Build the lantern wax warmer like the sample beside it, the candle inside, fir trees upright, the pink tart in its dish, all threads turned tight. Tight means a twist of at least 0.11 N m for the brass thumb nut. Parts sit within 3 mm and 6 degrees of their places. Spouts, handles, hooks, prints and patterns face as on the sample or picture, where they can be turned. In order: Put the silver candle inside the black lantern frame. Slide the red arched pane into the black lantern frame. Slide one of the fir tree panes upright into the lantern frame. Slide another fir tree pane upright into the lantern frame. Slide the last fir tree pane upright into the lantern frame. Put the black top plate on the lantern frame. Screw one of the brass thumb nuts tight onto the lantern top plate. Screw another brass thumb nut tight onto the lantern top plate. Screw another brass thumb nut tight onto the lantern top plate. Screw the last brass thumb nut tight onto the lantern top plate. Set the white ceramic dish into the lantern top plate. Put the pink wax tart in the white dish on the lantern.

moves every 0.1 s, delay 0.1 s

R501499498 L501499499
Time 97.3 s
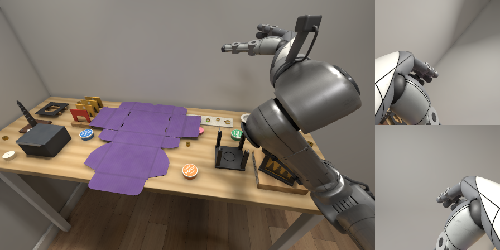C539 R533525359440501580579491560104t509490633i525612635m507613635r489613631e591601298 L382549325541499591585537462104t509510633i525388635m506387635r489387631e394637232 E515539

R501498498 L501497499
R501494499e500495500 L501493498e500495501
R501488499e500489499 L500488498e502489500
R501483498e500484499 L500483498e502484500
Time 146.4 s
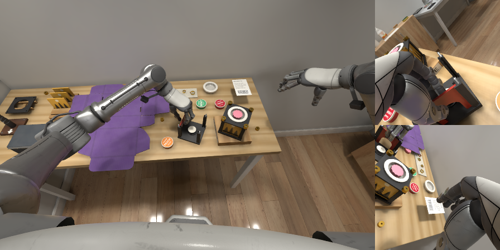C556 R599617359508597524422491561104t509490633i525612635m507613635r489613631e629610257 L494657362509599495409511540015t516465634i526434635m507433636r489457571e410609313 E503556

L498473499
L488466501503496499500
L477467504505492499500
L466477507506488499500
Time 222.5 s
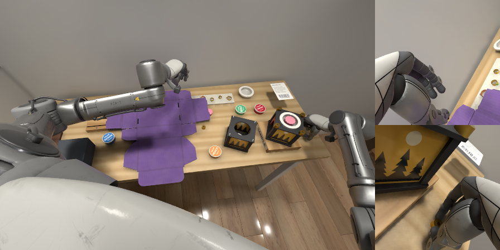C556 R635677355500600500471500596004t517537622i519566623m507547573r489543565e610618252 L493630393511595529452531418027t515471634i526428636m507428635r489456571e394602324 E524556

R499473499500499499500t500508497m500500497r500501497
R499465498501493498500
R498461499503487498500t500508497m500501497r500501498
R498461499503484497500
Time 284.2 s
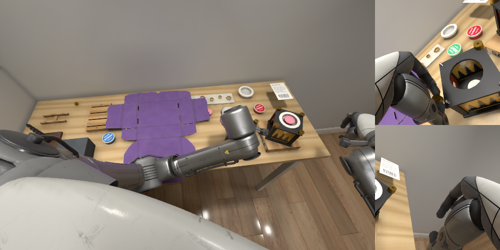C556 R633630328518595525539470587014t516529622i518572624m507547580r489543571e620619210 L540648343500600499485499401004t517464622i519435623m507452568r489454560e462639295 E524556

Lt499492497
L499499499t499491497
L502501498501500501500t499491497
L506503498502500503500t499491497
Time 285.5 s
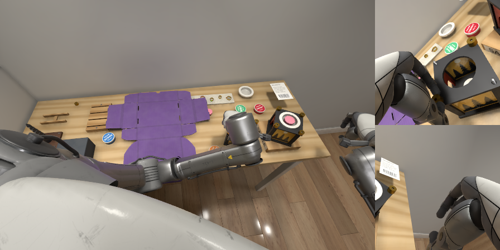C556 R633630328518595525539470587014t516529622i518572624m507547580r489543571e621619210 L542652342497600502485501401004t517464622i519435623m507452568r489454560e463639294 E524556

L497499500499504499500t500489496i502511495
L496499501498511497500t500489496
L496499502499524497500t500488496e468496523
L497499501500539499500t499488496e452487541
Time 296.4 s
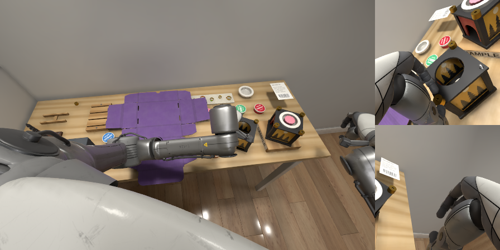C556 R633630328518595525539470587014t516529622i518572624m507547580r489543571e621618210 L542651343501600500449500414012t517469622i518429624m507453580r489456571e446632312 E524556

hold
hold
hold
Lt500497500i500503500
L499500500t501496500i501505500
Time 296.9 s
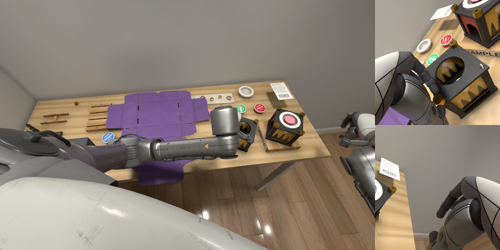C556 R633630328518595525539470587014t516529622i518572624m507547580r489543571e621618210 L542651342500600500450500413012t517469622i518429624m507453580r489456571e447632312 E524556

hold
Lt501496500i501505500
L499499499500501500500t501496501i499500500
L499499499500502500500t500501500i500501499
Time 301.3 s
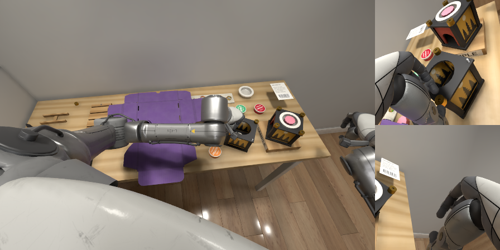C556 R633630327518595525539470587014t516529622i518572624m507547580r489543571e621619209 L542650343500600499435499424012t516469622i518429624m507453580r489457571e440626321 E524556

L499503498502469501500
L499502499502483502500
hold
hold
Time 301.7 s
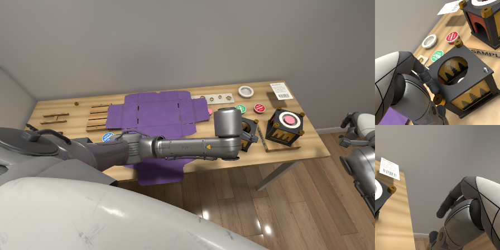C556 R633630328518595525539470587014t516529622i518572624m507547580r489543571e620619210 L542651342500600500459500409012t516469622i518429624m507453580r489457571e448631315 E524556

L498500499500500500500
Lt500499500i500502500
Lt501495500i501505500
L499500500
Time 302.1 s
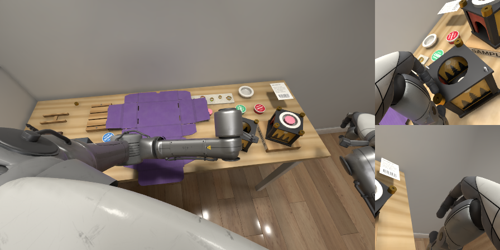C556 R633630328518595525539470587014t516529622i518572624m507547580r489543571e621619210 L542651342500600500459500409011t517469622i518430624m507453580r489457571e448631314 E524556

Lt501495500i500501500
Lt501495500
L499499499500501500500t500499500i500503499
L499499499500502500500t500495498i501508497m500500498r500500498
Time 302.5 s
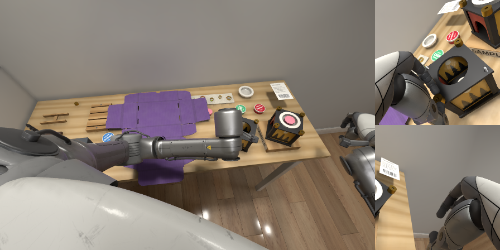C556 R633630328518595525539470587014t516529622i518572624m507547580r489543571e621619209 L542651342500600500459500409005t517464622i518432624m507453580r489457571e448631315 E524556

L499500500500504500500t500491497i502512495m500500496r500500497
L499500500500506499500t501489496i503513494r500500497
L498499499500513499500t501489496i502512495m500500497r500500497
L499499499500522500500t501489496m500500497r500500497
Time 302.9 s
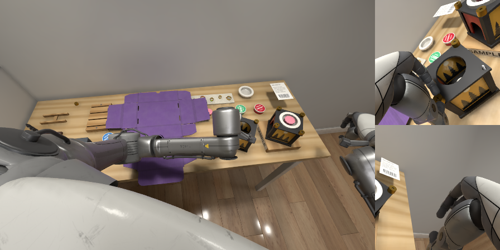C556 R633630328518595525539470587014t516529622i518572624m507547580r489543571e621619209 L542652342500600500452500413003t517463622i519434623m507453576r489456568e446630316 E524556

L499499500500534500500t500493498i501508497m500500497r500500497e472479527
L499499500500544500500t500494498i501507497m500500497r500500497
L499499500499548499500t500495499i501506498m500500497r500499497
L499499500499549499500t500494498i501507497m500500497r500499497
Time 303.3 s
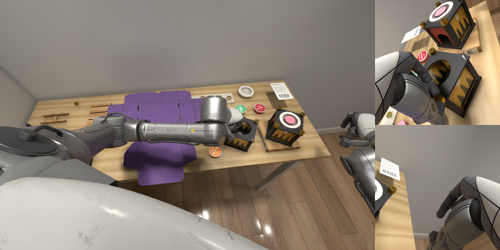C556 R633630327518595525539469587014t516529622i518572624m507547580r489543571e621618209 L542651342499600501413499451004t517463622i518434623m507453572r489456565e436621326 E524556

L499499500499549499500t500492498i501508497m500500497r500499497
L500499500499548500500t501491497i502509496m500499497r500499498
L500499500499548500500t501490497i502510496
L500499500499548500500t501489496i502511495r500498499e524457529
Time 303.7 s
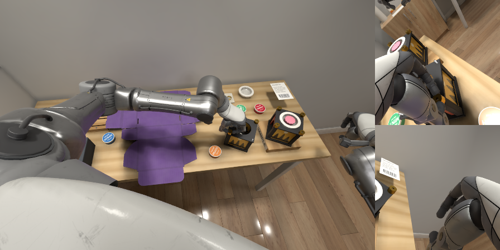C556 R633630327518595525539469587014t516529622i518572624m507547580r489543571e621618209 L542652342499600501405499532004t517463622i519434623m507452568r489455561e433595347 E524556

L500499500499548500500t501489496
L500499499498549500500t501489496
L500498499499549501500t500489497
L500498499499549501500t500489497
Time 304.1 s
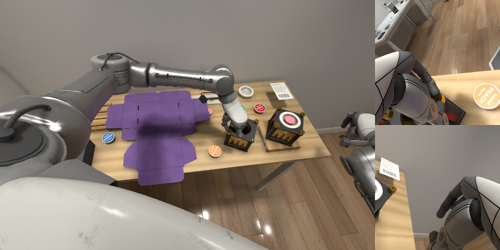C556 R633630327518595525539469587014t516529622i518572624m507547580r489543571e621618209 L542651343500600501443499582004t517463622i518434623m507452568r489453560e443586353 E524556

L499499499499549501500t500489496
L499499498500548501500t500489496
L499499498500540501500t500489496
L499499499500529501500t500489496
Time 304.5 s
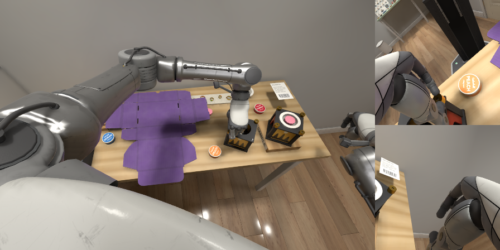C556 R633630327518595525539470587014t516529622i518572624m507547580r489543571e620618209 L542651342501600500511500599004t517463622i518435623m507452568r489453560e463582353 E524556

L499498499500516501500t500489496
L499499499500506501500t500489496
Lt500491497i501509497
Lt500494498i501506498m500500499
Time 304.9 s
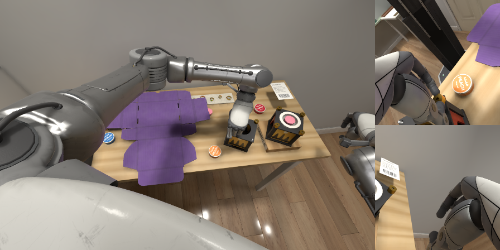C556 R633630327518595525539470587014t516529622i518572624m507547580r489543571e621618209 L542651342500600499531500595004t517463622i518435623m507452568r489453560e471581352 E524556

Lt500497499i501503499
Lt500499499i500501499m499500500
L499499499501498500500t500500499i500500499m500500501
L499498499501493500500t500501500
L498496499500486500500i500499500
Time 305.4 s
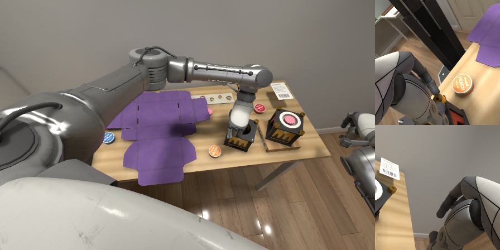C556 R633630327518595525539470587014t516529622i518572624m507547580r489543571e621618209 L542651342500600500528500596006t517465622i518433623m507452568r489453560e471581352 E524556

L498496500500471500500t500501500e475502504
L498497500500458499500t500503500i500497500e461503505
L498497501500452499500t499504500i499497500m500501503r500501503
L497499500500451499500m500501507r500501506
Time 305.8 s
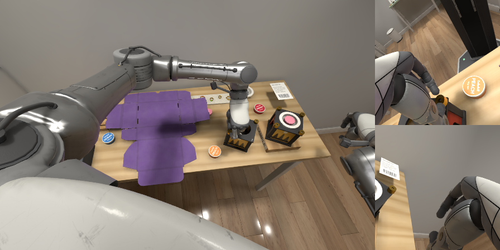C556 R633630327518595525539470587014t516529622i518572624m507547580r489543571e620619209 L542650342499600501480499598009t517467622i518432623m507452568r489453560e460582354 E524556

L498500500500451499500i500498500m500502508
L499499500500452499500m499501507r500501506
L498499499500451498500m499500505r500502505
L498499498500451498500r500502504e465528482
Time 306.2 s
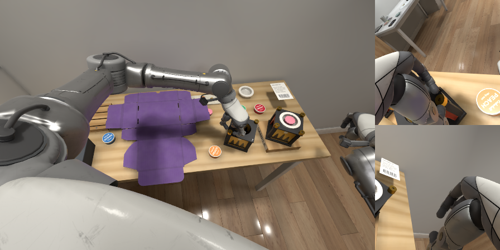C556 R633630327518595525539470587014t516529622i518572624m507547580r489543571e621618209 L542650343498600501419498559011t516469622i518429623m507454577r489455568e441585353 E524556

L498499498500452498500m500499502
L499500498501451499500r500500501
L499500498501451499500r500500501e499554462
L499500499502451499500
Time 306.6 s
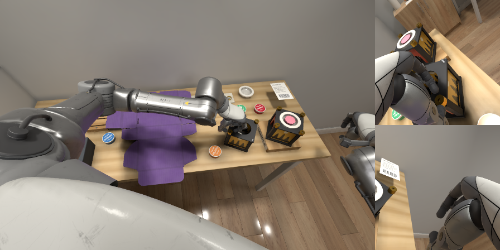C556 R633630327518595525539470587014t516529622i518572624m507547580r489543571e621618209 L542650342499600499402499480012t516469622i518429623m507453580r489456571e430606339 E524556

L499500499502451500500
L499501498501452500500
L499503498501460500500
L499503499502470501500
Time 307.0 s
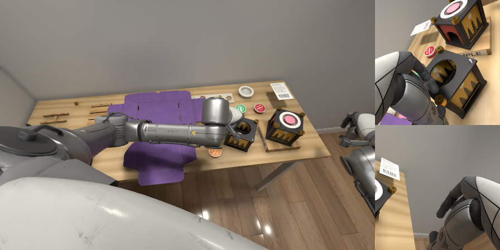C556 R633630328518595525539470587014t516529622i518572624m507547580r489543571e621618210 L542651342501600499436500423012t516469622i518429623m507453580r489456571e439624324 E524556

L499502499502483501500
hold
hold
hold
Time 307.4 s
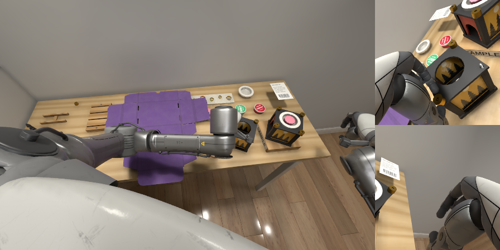C556 R633630328518595525539470587014t516529622i518572624m507547580r489543571e621618210 L542651342500600500449500414012t516469622i518429623m507453580r489456571e443627320 E524556

hold
L499499499
Lt501497500i500503500
Lt501496500i500504500
L499500500499500500500i500504500
Lt500496500i500504500
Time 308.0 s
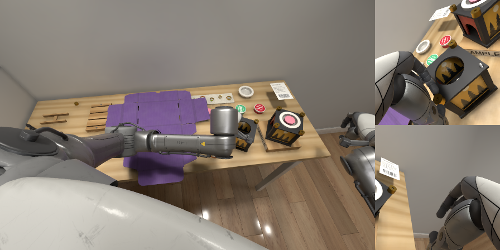C556 R633630328518595525539470587014t516529622i518572624m507547580r489543571e621618209 L542651342500600501449501414009t517467622i518431623m507453580r489456571e444627320 E524556

L499500499500501500500t501496500i500499500e499497504
Lt500501500i500501500
L498499500500503500500t500497499i501505498r500500499
L499499500500505500500t500493498i501510496m500500496r500500497
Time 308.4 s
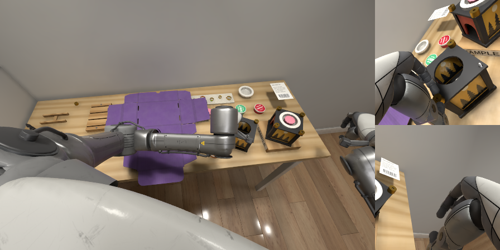C556 R633630328518595525539470587014t516529622i518572624m507547580r489543571e621618209 L542651342500600500448500415006t517464622i518431624m507453580r489456571e444626321 E524556

L499499500500510500500t501489497i502512495
L499499499500519499500t501490497r500500497
L499499500500531499500t501489497m500500497r500500497
L499499500500543500500t501489497i502510496m500500497r500500497
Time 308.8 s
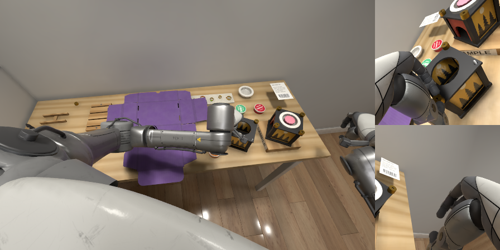C556 R633630328518595525539470587014t516529622i518572624m507547580r489543571e621618210 L542651342499600500434500425003t517463622i519434623m507453576r489456568e439624324 E524556

L499500500499551500500t501489496m500500497r500500497
L499500501499554500500t501489496m500500497r500499497
L499499501499553499500t501489496m500500497r500499497
L500499501498553499500t501489497m500500497r500499497
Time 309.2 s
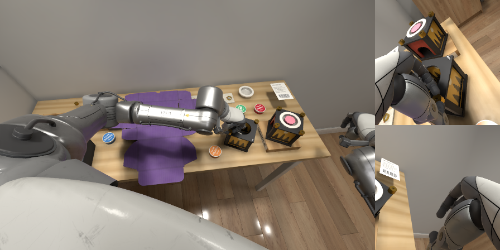C556 R633630328518595525539469587014t516529622i518572624m507547580r489543571e621619209 L542652342499600501401499488003t517463622i519435623m507453572r489456565e430606340 E524556

L500500501499553500500t501489497m500500497r500499497
L500499501499553500500t501489497m500499497
L500499500499553500500t501489497r500499499
L501499499499553500500t501490497r500499499
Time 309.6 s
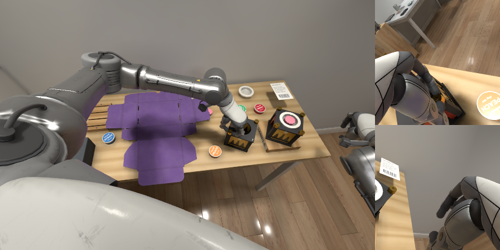C556 R633630328518595525539469587014t516529622i518572624m507547580r489543571e621619210 L542652343499600501422499563003t518463622i519434623m507452569r489455561e439583354 E524556

L501499499499554501500
L500499498499554501500
L500499498499548501500
L500499498500539501500
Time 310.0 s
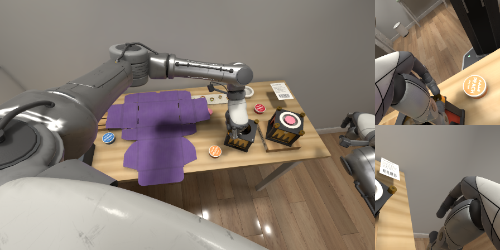C556 R633630327518595525539470587014t516529622i518572624m507547580r489543571e621618209 L542651342501600500491500600003t518463622i519434623m507452568r489454560e460579355 E524556

L500499498500526501500
L499499498500512501500
hold
hold
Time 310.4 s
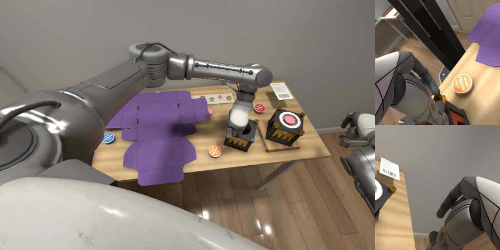C556 R633630327518595525539470587014t516529622i518572624m507547580r489543571e620618209 L542651342501600499531500595003t518463622i519435623m507452568r489454560e471578353 E524556

L499500498501499501500t501492497i501508497
L499500498501498500500t500497499i500503499
L499499499500493500500t500501500i500499500
L499497499500486500500
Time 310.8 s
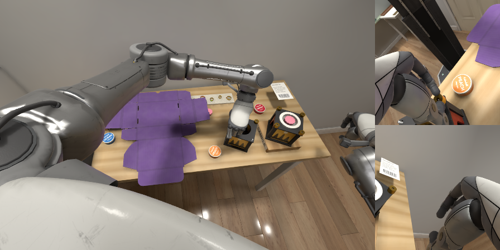C556 R633630327518595525539470587014t516529622i518572624m507547580r489543571e621618209 L542651342500600500530500595004t517463622i519435623m507452568r489454560e471578353 E524556

L499497499500472500500i500499500e477501504
L498497500500459500500t500501500i500499500
L497498500500453499500t500502500i500497500
L497499500500452499500t499504500m500501502r500501502
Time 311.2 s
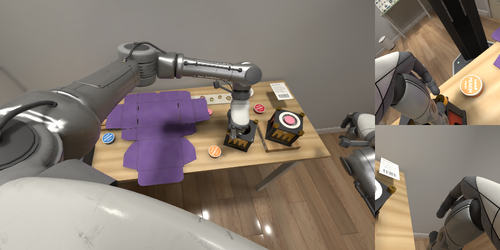C556 R633630327518595525539470587014t516529622i518572624m507547580r489543571e620619209 L542651342499600501490499600006t517465622i519433623m507452568r489454560e461579355 E524556

L498499501500452499500i499497500m500501506r500501505e456503500
L499499500500452499500m500502508r500503507
L498499500501452498500m500501508r500502507
L498499499501452498500t500501500m500500506r500501506e464526485
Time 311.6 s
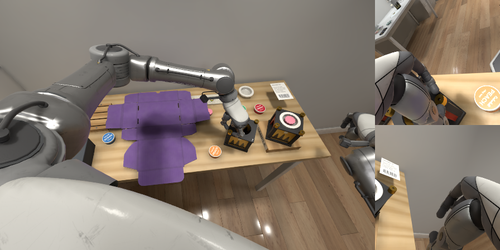C556 R633630327518595525539470587014t516529622i518572624m507547580r489543571e621618209 L542650343498600500427498568010t517468622i518430623m507453573r489455564e442580355 E524556

L498499497500452498500m500499504r500500504
L499499498500452498500m500500502
L499500498501452499500m500500502r500500501
L499500499502452499500
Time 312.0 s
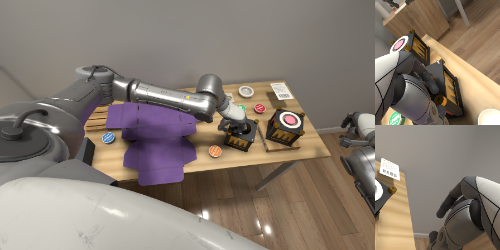C556 R633629327518595525539469587014t516529622i518572624m507547580r489543571e621618209 L542650342499600499400499493011t516469622i518429623m507453579r489457571e429601343 E524556

L499500499502451499500
L499501499501452500500
L499502498501460500500
L499503499502471501500
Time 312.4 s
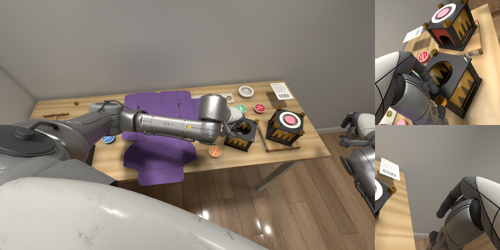C556 R633630327518595525539470587014t516529622i518572624m507547580r489543571e621618209 L542650342500600499424499435011t516469622i518429623m507453580r489457571e435616332 E524556

L499502499502484501500
L499501499501494501500
hold
hold
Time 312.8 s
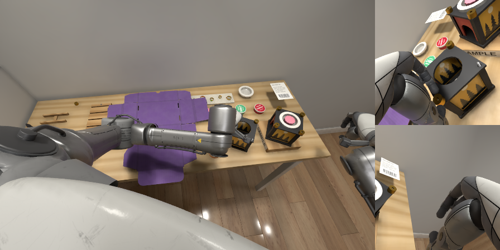C556 R633630328518595525539470587014t516529622i518572624m507547580r489543571e621618210 L542651342500600500445500417011t516469622i518429623m507453580r489457571e441623326 E524556

hold
Le504512484
Le510525466
Le514529458
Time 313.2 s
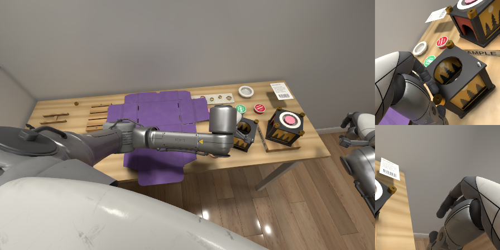C556 R633630327518595525539470587014t516529622i518572624m507547580r489543571e621619209 L542652342500600500445500417011t516469622i518429623m507453580r489457571e442625323 E524556

Le517527457
Le520523456
Le516515467
hold
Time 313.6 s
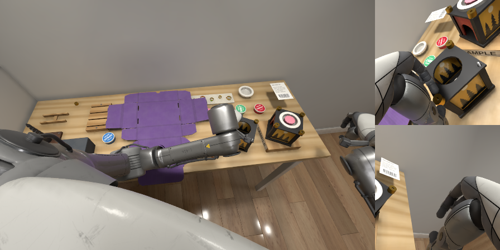C556 R633630328518595525539470587014t516529622i518572624m507547580r489543571e621619210 L542651342500600499445499417011t516469622i518429623m507453580r489457571e449637304 E524556

hold
Li500501500
L499500500t500496500i500504500e497497507
hold
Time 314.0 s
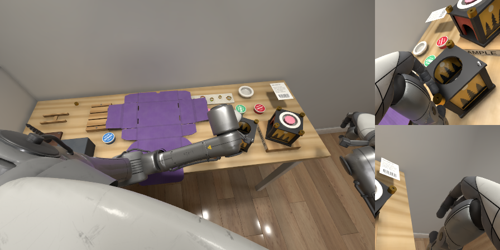C556 R633630328518595525539470587014t516529622i518572624m507547580r489543571e621619210 L542652342500600500445500417011t516469622i518430624m507453580r489457571e451638300 E524556

L499499499500501500500t501496500i501505500
Lt501496500i501505500
L499499499500502500500t501496500i500501500
L498499499500504499500t501496500i500500499
